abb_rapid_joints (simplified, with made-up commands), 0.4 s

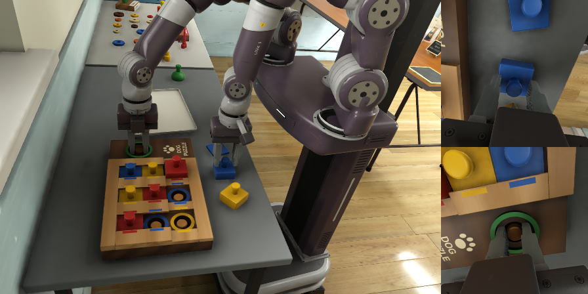R joints -23 48 21 68 0 43 -60, 511 2 47, 0 0 -100, 99 -12 0, 23. L joints -22 8 48 114 -1 11 -76, 298 94 49, 0 0 -100, -99 14 0, 40. Torso joints 639. Base. Camera 588 718 603, -32 -73 -60, -94 31 12
T_ROB_R: MoveAbsJ [-23.1,47.5,21.3,67.8,-0.2,43.4,-59.8], v10, fine, tool0;
T_ROB_R: g_MoveTo 22.9;
T_ROB_L: MoveAbsJ [-22.0,7.6,47.6,114.1,-0.6,11.0,-75.6], v10, fine, tool0;
T_ROB_L: g_MoveTo 39.6;
Set_torso [639.3];
Set_base [0.0,0.0,0.0];

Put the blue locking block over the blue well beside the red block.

T_ROB_R: MoveAbsJ [-23.1,47.6,21.3,67.8,-0.2,43.4,-59.8], v10, fine, tool0;
T_ROB_R: g_MoveTo 37.9;
T_ROB_L: MoveAbsJ [-22.0,7.7,47.6,114.0,-0.4,10.9,-75.8], v10, fine, tool0;
T_ROB_L: g_MoveTo 4.4;
